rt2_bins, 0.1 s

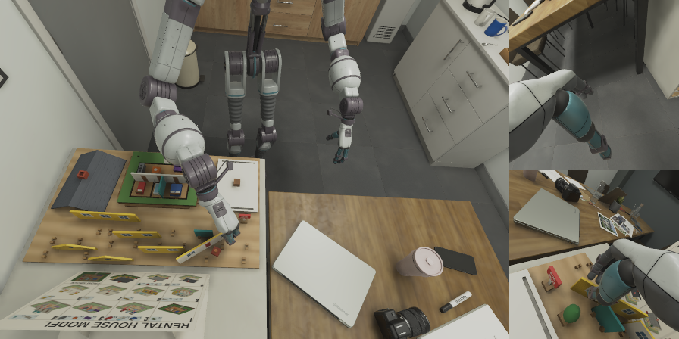R 709 -242 834, 8 0 -100, 94 34 7, 15, tips 21 40 153, 33 75 155, 9 76 154. L 304 390 620, -14 -9 -99, -99 -3 15, 119, tips 22 14 152, 30 -130 154, 6 -130 154. Base. Camera 964 -267 1661, -49 17 -85, 20 98 8

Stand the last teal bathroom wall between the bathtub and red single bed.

0 127 127 142 128 128 125 217 128 128 128 128 128 128 128 128 128 128 128 128 128 128 128 0 128 128 128 128 128 128 128 128 128 128 128 128
